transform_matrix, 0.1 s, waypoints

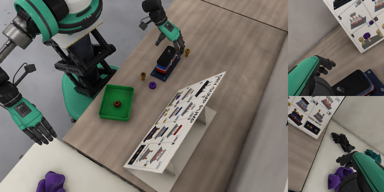R 462 -480 208, 0 0 -100, 100 0 0, 96, tips 15 -12 123, 21 106 124, 4 106 125, -13 107 122, -28 104 102. L 525 145 135, 0 1 -100, -98 -20 0, 96, tips 15 12 123, 21 -106 124, 4 -106 125, -12 -98 123, -28 -96 106. Base. Camera 953 -508 997, -34 39 -86, 74 67 1
right matrix: 0.000 1.000 -0.001 0.462 1.000 0.000 0.000 -0.480 0.000 -0.001 -1.000 0.208; gripper: 0.096; thumb: 0.015 -0.012 0.123; index: 0.021 0.106 0.124; middle: 0.004 0.106 0.125; ring: -0.013 0.107 0.122; little: -0.028 0.104 0.102
left matrix: 0.205 -0.979 0.001 0.525 -0.979 -0.205 0.007 0.145 -0.007 -0.003 -1.000 0.135; gripper: 0.096; thumb: 0.015 0.012 0.123; index: 0.021 -0.106 0.124; middle: 0.004 -0.106 0.125; ring: -0.012 -0.098 0.123; little: -0.028 -0.096 0.106
base: 0.000 0.000 0.000

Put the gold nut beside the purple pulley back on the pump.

right matrix: 0.000 1.000 -0.001 0.461 1.000 0.000 0.000 -0.479 0.000 -0.001 -1.000 0.208
left matrix: 0.217 -0.976 0.001 0.524 -0.976 -0.217 0.007 0.140 -0.007 -0.003 -1.000 0.135; thumb: 0.015 0.006 0.124; index: 0.021 -0.100 0.125; middle: 0.004 -0.100 0.125; ring: -0.012 -0.096 0.121; little: -0.028 -0.094 0.108
